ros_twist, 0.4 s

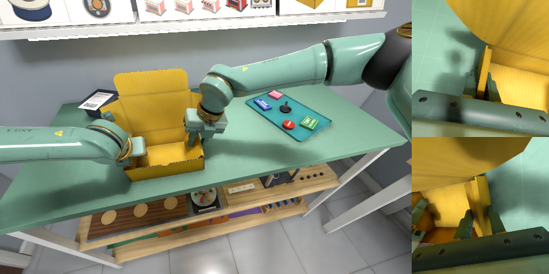R 527 -56 55, 11 27 -96, 4 -96 -27, 31. L 552 144 22, 55 1 -83, 1 -100 0, 15. Base. Head -11 46. Camera 180 -16 437, 68 -14 -72, -20 -98 0

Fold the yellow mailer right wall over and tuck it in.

right_twist: {linear: {x: 0.026, y: 0.004, z: -0.024}, angular: {x: -0.37, y: -0.43, z: -0.10}}
right_gripper: {position: 0.030}
left_twist: {linear: {x: 0.000, y: 0.000, z: 0.000}, angular: {x: 0.00, y: 0.00, z: 0.00}}
left_gripper: {position: 0.015}
cmd_vel: {linear: {x: 0.000, y: 0.000}, angular: {z: 0.000}}
head: {pan: 0.00, tilt: 0.00}
